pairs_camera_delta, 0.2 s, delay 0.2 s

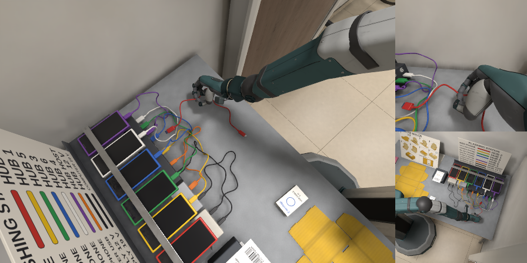R -8 -114 738, -53 49 70, -41 -86 30, 0, tips 18 36 106, 19 50 108, 6 44 66. Base. Camera 719, -5 -31 -95

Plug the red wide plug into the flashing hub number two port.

position x=+13 y=-15 z=-18 rotation rx=+0.1 ry=+0.4 rz=+1.0 thumb thumb_x=+1 thumb_y=+3 thumb_z=-1 index index_x=+1 index_y=-3 index_z=-2 middle middle_x=+0 middle_y=+0 middle_z=+0 | base forward=+0 left=+0 turn_left=+0.0
